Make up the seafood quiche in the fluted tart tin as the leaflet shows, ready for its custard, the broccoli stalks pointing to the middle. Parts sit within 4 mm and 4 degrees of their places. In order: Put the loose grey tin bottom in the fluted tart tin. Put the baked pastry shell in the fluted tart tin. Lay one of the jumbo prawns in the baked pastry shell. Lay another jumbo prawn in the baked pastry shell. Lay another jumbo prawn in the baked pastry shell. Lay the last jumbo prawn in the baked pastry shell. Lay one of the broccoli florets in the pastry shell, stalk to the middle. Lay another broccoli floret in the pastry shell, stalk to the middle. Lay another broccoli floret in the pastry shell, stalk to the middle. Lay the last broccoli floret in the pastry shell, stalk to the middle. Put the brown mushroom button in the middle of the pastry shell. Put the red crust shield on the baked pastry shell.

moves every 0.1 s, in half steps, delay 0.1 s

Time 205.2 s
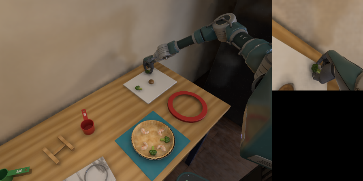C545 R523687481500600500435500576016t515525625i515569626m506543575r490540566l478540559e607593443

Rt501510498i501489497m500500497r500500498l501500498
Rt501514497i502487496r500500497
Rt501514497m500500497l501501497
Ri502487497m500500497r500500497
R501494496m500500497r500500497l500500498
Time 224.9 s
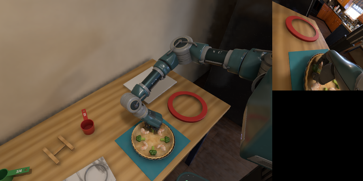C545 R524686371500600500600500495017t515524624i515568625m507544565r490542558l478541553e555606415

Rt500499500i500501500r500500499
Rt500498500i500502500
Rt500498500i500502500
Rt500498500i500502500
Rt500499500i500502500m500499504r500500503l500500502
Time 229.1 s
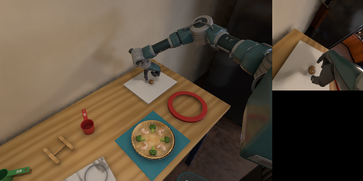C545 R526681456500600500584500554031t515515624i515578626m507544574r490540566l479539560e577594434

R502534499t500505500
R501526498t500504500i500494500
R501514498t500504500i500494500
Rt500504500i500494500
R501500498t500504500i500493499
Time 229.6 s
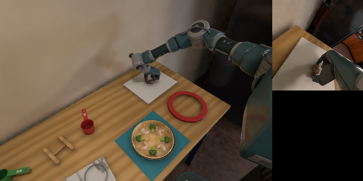C545 R526687456500600500584500554021t515521624i515570626m507544574r490540566l479539560e576597433

Rt500501500i500498499
Rt501504499i501494498
Rt501509498i501491498m500500497r500500498l500500497
Rt501512497i502488497r500500497l501500497
Rm500500497
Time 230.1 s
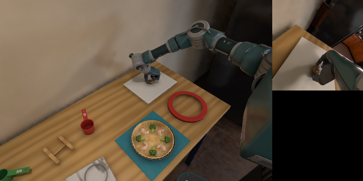C545 R526687456500600500584500554017t515523624i515566625m507544574r490540565l479539559e576597433

R501492498t501512498i502488497m500500497r500500497l501501498
R501478498m500500497r500500497l500500498
R502460485500498500500m500500497l500500498
R501444462500494500500m500500497r500500497l500500498
R498446432500490500500m500500497l500501498
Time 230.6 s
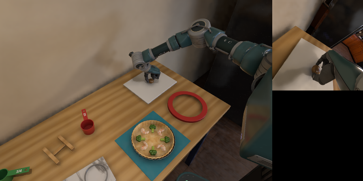C545 R526684456500600500584500555016t515524624i516565625m507544568r491540561l479540555e577595434

R498466404500486500500m500500497r500501497l500501498
R499486385499484498500
R499496379499484498500m500500497l500501498
R497498380500484500500i501488497m500501498r499501499e468494483
R497500380500482500500
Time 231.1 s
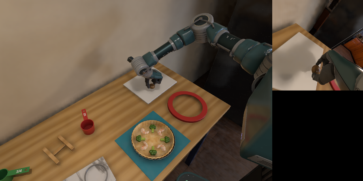C545 R526676433500600500577500564016t515524624i516565625m507544564r491541557l479541552e576590434

R497500380500482500500
R499502379499482498500t501513497r500501499
R499500379499484498500
R499500379499484498500
R497500380498484501500
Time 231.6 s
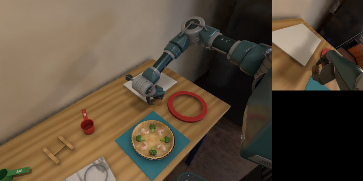C545 R525676403500600501566499575016t515524624i515565625m507545563r490542556l478541551e565591426

R497500382498482501500
R497500380500482500500e433498431
R497500380500482500500e429488419
R497502388500484500500e438492421
R500506404500486500500e454510430
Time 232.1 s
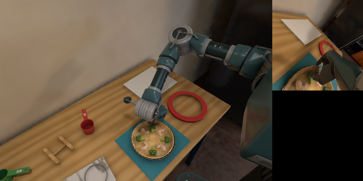C545 R524677372500600501554499584016t515524624i515565625m507545563r490542556l478541551e549592410

R501508427500490500500
R499510450498494499500
R499512471498496501500
R500510487
R503506495t500512497i502487496r500501500
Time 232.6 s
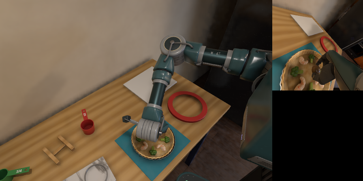C545 R524679356500600500547500588016t515524624i515565625m507545563r490542556l478541551e541595398

hold
hold
hold
R498512501
R496524501
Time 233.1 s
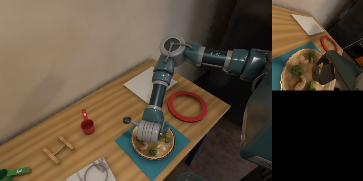C545 R524680355500600500546500589017t515523624i515565625m507545563r490543556l478541551e541595398

R496532501
R498530499
R501522498
R501512498t500510498i501491498
Rt500503499i500497499
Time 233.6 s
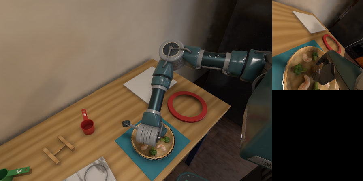C545 R523686356500600500546500589017t515523624i515565625m507545563r490543556l478541551e541599396

Rt500499500i500501500
Rt500499500i500501500
Rt500498500i500501500
Rt500498500i500502500
Rt500495500i500507500m500499502r500499501l500499501
Ri500507500m500499505r500498504l501498503
Rt500499500m500498507r500499503l500498505
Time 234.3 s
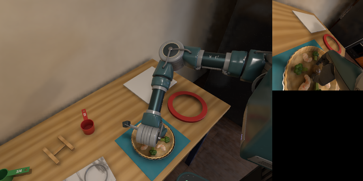C545 R523687356500600500546500589022t514520624i515569625m507545563r490543556l478541551e541600396

Rm499499507r500499507l500499503
Rm499500506r500499505l500500502
Rr500499505l501500502
hold
Rt500501500m500500501l500500502
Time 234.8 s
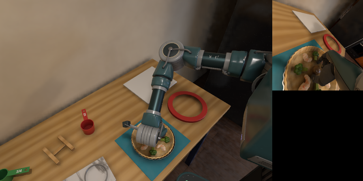C545 R523687356500600500546500589025t515518624i515575625m506543573r490540564l479539556e541600396

Rl500500502
hold
R501488498l500500502
R499470498
R508456506502504499500t500499500i500501500
R526456517502510499500
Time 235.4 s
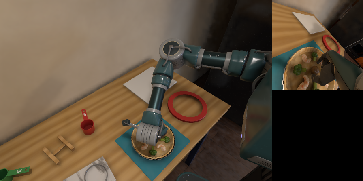C545 R523683356500600500546500589025t515519624i515575625m506543574r490540566l478539560e541598397

R550468533500518500500
R571480549500528500500
R588490561500534500500
R593498564500536500500
R593502564499536498500
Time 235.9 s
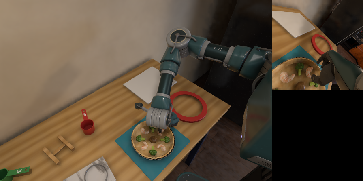C545 R539677367499600500564500577026t515518624i515576625m506543574r490540566l478539560e549594410

R592502562501536498500
R591502560501536498500
R590502561502536499500
R590502562500536500500
R590502562500536500500
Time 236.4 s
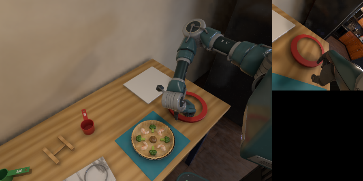C545 R561678384500600501585500553026t515518624i515576625m506543574r490540566l478539560e569594429

R592502562499536498500e625486554
R590502561501536498500e631484546
R590502561502534499500e647494535
R590504561500534500500e663506521
R582504557500532500500e653502508
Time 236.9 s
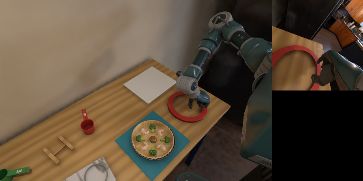C545 R584679400500600500597500525026t515518624i515576625m506543574r490540566l478539560e602591442

R568508546502528499500e626508495
R550510533502520499500e591506491
R534512521501514498500e556508491
R518510511
R507508504
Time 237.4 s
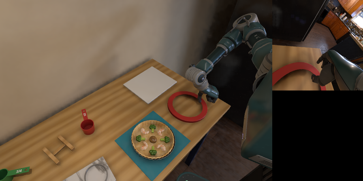C545 R598681411501600500600499506026t515518624i515576625m506543574r490540566l478539560e630593442

R502504499
R499502498
hold
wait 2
R501512498
R503526497501502502500
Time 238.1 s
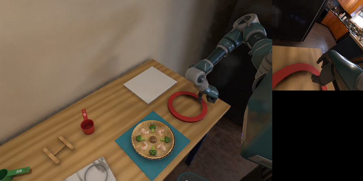C545 R599682411501600500600499506026t515518624i515576625m506543574r490540566l478539560e631593442

R503534497
R501534498t500502500i500497500e496518499
R501524498t500505500i500495500
R501514498i500495500
Rt500504500i500495500
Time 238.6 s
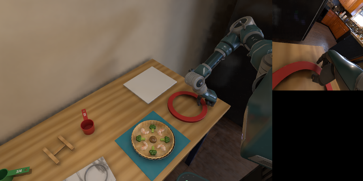C545 R599690411500600500600500505023t515520624i515574626m506543574r490540566l478539560e629596442

Rt500503500i500495500
Rt500503500i500494500
Rt500503500i500494499
Rt500504500i500493499
Ri500494500
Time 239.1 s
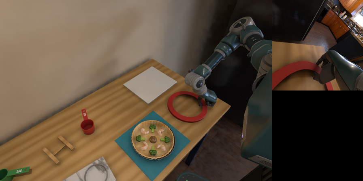C545 R599690411500600500600500505014t515526624i515566625m506543574r490540566l478539560e629597442

Rt500504500i500501500
Rt501503499i501497499l501500499
Rt501507498i501493498m500500498r500500498l501500498
Rt501509497i501490497m500500497r500500497l501500497
R501498498m500500497
R501488498t500509498i501491498m500500497r500500497l501500497
R501476496499500502500m500500497r500500497
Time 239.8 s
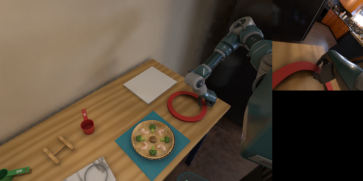C545 R599690411500600500600500505011t515528624i515563625m506543571r490540563l479539557e629597442

R501456496499500504500m500500497l500500498
R498440494500500506500t501510498m500500497r500500497l500500498
R485432484500496506500
R467434468500494506500m500500497r500501497l500501498
R443454450501490504500
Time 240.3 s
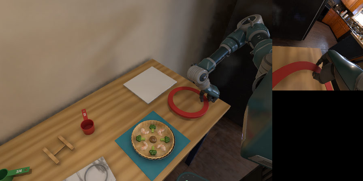C545 R598679410496600500600504506011t515527624i515563625m506544567r491540559l479539554e635593441

R426476437501486502500m500500497l500501498
R417492427500484500500m500501498r499501499e358510508
R417498425500484500500
R418500424500484500500
R418500424500484500500m500501499r500502499l500501499
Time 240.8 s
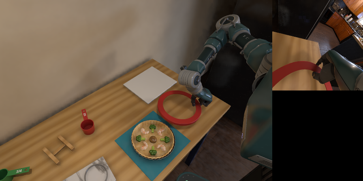C545 R580673395495600500598505517011t515528624i515563625m506544563r490541557l479541551e607595443

R418500424501484502500
R417500425499484502500
R417500427498486501500
R420500430498486501500e403510442
R431504437501486502500e419506447
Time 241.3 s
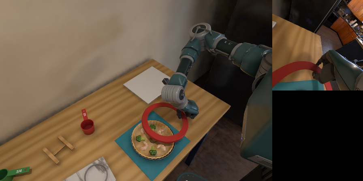C545 R559673376496600499595504530012t515528624i515563625m506545562r490543556l478542551e575600432

R444506448501488502500e437508452
R464510463e461508468
R478512477499496502500
R491510490
R496506495
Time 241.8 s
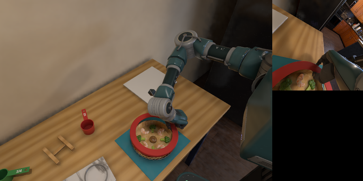C545 R546675365496600499592505538012t515527624i515563625m506545562r490543556l478542551e560602421

R499504498
R499504498
hold
R501502498
hold
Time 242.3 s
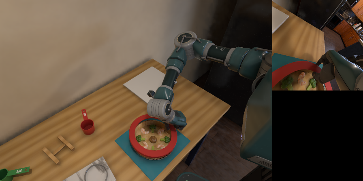C545 R545676364495600498592505538012t515527624i515563625m506545562r490543556l478542551e560603420

hold
hold
R503508497499500498500
R503518497499500496500
R505526494499500496500
